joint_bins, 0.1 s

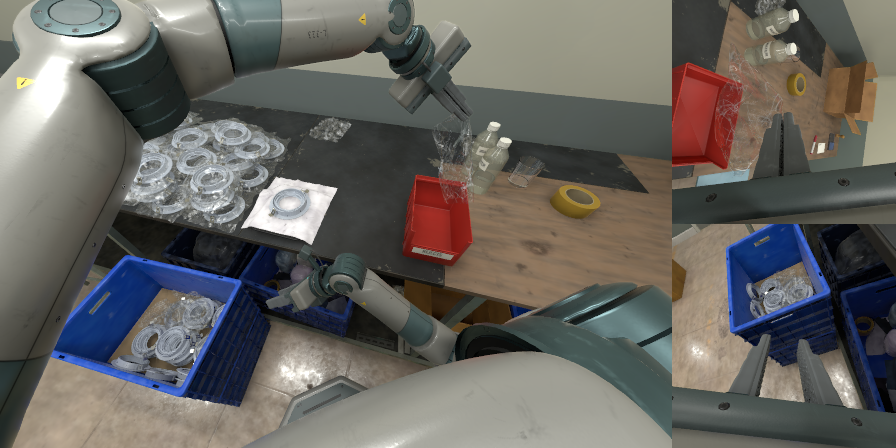R joints 3 16 -33 131 -148 79 20, 432 23 868, 33 64 -69, 53 -73 -43, 36. L joints 108 -18 -93 65 -53 39 68, 496 -463 1271, -10 -79 -60, -7 -60 80, 2. Torso joints 784. Camera 126 -31 1505, 60 -23 -77, -37 -93 0

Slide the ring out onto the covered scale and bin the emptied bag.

128 128 128 128 128 128 128 72 125 127 125 130 126 124 129 0 128
